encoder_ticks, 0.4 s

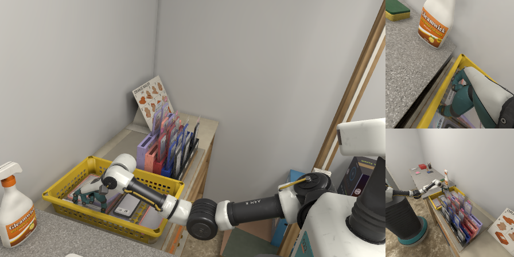R joints 53 3 60 6 -74 -1, 697 -245 926, 0 6 -100, 100 0 0, 58, tips 15 6 124, 21 42 63, 4 115 124, -10 38 59, -21 38 54. Torso joints 341. Base. Camera 316 398 1650, 9 -89 -45, -98 -17 13
2653,2081,2729,2112,1210,2042,58,15,6,124,21,42,63,4,115,124,-10,38,59,-21,38,54,341,0,0,2048

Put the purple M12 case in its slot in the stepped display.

2653,2081,2729,2113,1210,2042,30,15,18,124,21,42,64,4,99,127,-10,38,59,-21,37,54,341,0,0,2048
